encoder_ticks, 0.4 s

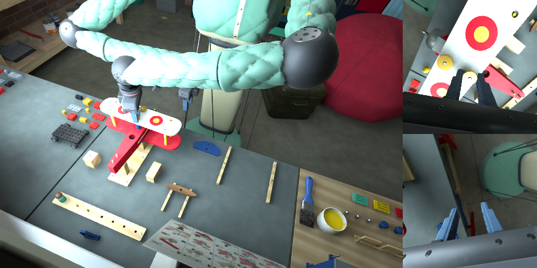R joints 48 41 -94 137 44 -91 6, 372 -75 112, 0 0 -100, -100 0 0, 43. L joints 90 6 -113 102 -96 67 -152, 601 -195 204, 0 0 -100, 94 35 0, 26. Torso joints 841. Base. Camera 1080 187 854, -60 -15 -78, -35 93 9
2593,2518,974,3601,2553,1007,2116,43,3067,2122,762,3213,954,2815,318,26,841,0,0,2048

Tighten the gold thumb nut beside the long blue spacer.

2593,2518,974,3601,2552,1008,2116,43,3069,2125,763,3217,956,2816,318,39,841,0,0,2048
